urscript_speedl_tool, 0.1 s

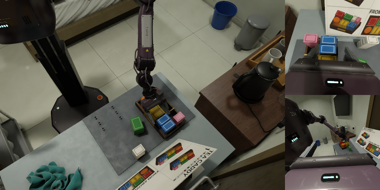R -507 538 394, 93 7 37, 36 11 -92, 110. L 109 896 383, 41 70 -58, -82 0 -57, 85. Base. Camera 1015, 2 87 49, 100 -2 0

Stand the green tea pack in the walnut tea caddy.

speedl(in_tool([0.000, -0.004, -0.002, 0.00, 0.00, 0.00]), a=5) # right
rq_move(0) # right
speedl(in_tool([-0.074, 0.195, -0.097, -0.37, -0.06, 0.37]), a=5) # left
rq_move(59) # left
set_base([0.000, 0.000, 0.00])
